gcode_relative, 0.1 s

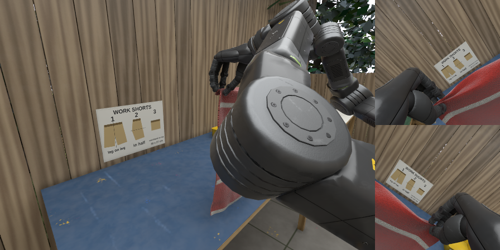R 554 -130 452, 46 1 -89, 89 0 46, 1, tips 15 35 125, 25 49 125, 3 52 126, -13 47 122, -27 49 109. L 554 108 452, 46 0 -89, -89 1 -46, 4, tips 15 -29 124, 22 -49 125, 3 -48 126, -13 -47 122, -28 -49 109. Base. Camera 224 549 491, 71 -65 -26, -68 -73 -3

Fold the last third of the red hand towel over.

T1 G91 G1 X-0.1 Y-0.5 Z0.0 A0.0 B0.0 C0.0 S0.0
T2 G91 G1 X-0.1 Y-0.5 Z0.1 A0.0 B0.0 C0.0 S0.5
M100 (base) -19.1 -12.9 0.0
